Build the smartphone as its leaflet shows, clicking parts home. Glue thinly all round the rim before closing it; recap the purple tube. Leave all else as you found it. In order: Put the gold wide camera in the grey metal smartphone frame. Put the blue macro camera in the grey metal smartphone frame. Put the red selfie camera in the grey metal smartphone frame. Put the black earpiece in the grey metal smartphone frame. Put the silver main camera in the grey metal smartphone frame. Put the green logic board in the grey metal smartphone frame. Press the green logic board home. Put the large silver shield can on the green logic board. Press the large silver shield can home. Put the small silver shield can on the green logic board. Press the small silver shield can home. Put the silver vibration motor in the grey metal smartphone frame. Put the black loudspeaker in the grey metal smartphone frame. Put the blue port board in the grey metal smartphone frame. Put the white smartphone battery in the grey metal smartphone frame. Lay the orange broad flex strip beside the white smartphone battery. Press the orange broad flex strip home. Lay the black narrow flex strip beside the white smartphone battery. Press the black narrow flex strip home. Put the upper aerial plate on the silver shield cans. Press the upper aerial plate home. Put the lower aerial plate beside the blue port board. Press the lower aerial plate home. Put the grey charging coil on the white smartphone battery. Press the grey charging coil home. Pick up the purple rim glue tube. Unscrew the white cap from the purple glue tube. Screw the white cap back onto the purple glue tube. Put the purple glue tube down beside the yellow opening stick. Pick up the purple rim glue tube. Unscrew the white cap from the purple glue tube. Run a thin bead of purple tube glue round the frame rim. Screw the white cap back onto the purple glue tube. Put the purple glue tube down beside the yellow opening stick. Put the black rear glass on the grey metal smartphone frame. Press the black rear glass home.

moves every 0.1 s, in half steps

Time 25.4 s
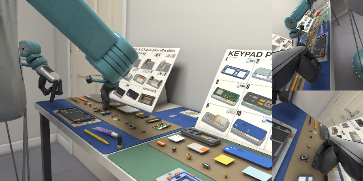C512 R470567465499600501476499597000t518536607i519555609m506544574e487508372 L417556458500600500403500525000t521456580i517452624m506456575e324505478

Rt500500498i500498498m500500498
Rm500500497
Rt500503499i500498499m500500497
Rm500500497
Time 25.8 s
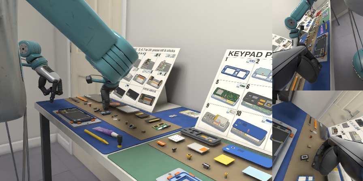C512 R470567465499600501476499597000t518535606i519555608m507544572e487508372 L417556458500600500403500525000t521456580i517452624m506456575e324505478

Rm500500497
Rt500502499
R500496500 L498500502
R500478500 L493500509
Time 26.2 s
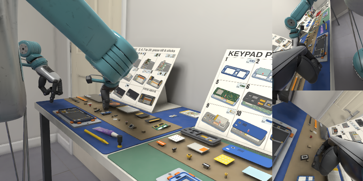C512 R470567465499600501476499597000t518535606i519555608m507544569e487508372 L417556458500600500403500525000t521456580i517452624m506456575e324505478

R496456496500498500500 L486502518
R474448485500490500500 L484502518
R448456467500480500500 L488500515
R425474452500472500500 L493498509
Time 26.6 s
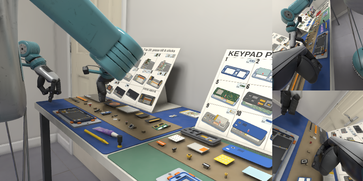C512 R465557462500600501469499595000t518535606i519555608m507544569e490507369 L414556461500600500403500525000t521456580i517452624m506456575e321500480

R410492443500466500500
R403500440500464500500
R405502440500464500500
R414510447498468502500e497508490
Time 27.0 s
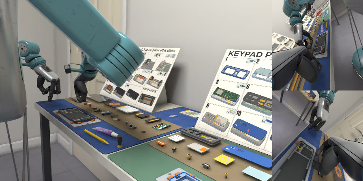C512 R446556450500600502447498585000t518535606i519555608m507544569e490509364 L414556462500600500403500525000t521456580i517452624m506456575e321500481

R429522455498472502500
R459532474
R483534490500494500500
R498524498
